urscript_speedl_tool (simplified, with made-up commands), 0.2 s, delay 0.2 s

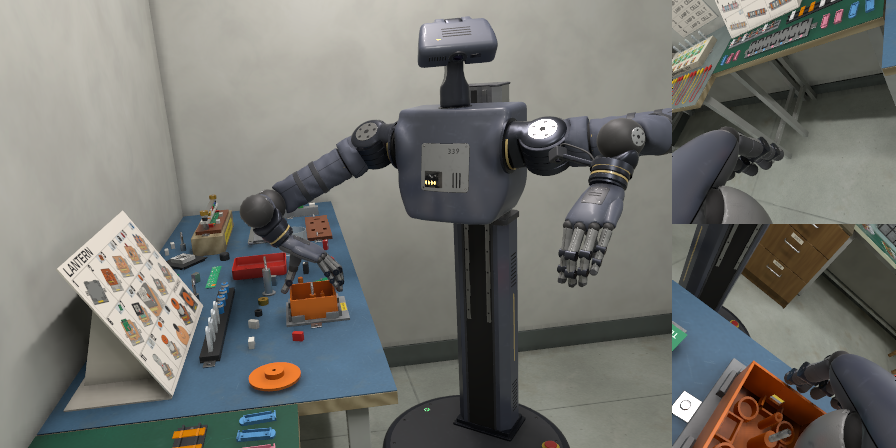R -97 492 1287, 0 100 0, 100 0 9, 96, tips 15 -17 121, 21 106 124, 4 107 125, -13 107 121, -28 99 105. L 378 361 935, 0 100 0, 72 0 70, 96, tips 15 12 123, 21 -106 124, 4 -106 125, -13 -107 122, -28 -104 102. Base. Camera 555, -2 26 97, 100 9 0

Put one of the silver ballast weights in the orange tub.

right: speedl(in_tool([-0.001, -0.001, -0.006, 0.00, 0.00, 0.00]), a=5)
right: rq_move(0)
right: set_thumb([-0.005, -0.001, -0.006])
right: set_index([0.000, 0.000, 0.000])
right: set_middle([0.000, 0.005, -0.004])
right: set_ring([0.000, 0.006, -0.004])
right: set_little([0.000, 0.000, 0.000])
left: speedl(in_tool([0.000, 0.000, 0.000, 0.00, 0.00, 0.00]), a=5)
left: rq_move(0)
left: set_thumb([0.000, 0.000, 0.000])
left: set_index([0.000, 0.000, 0.000])
left: set_middle([0.000, 0.000, 0.000])
left: set_ring([0.000, 0.000, 0.000])
left: set_little([0.000, 0.000, 0.000])
set_base([0.000, 0.000, 0.00])
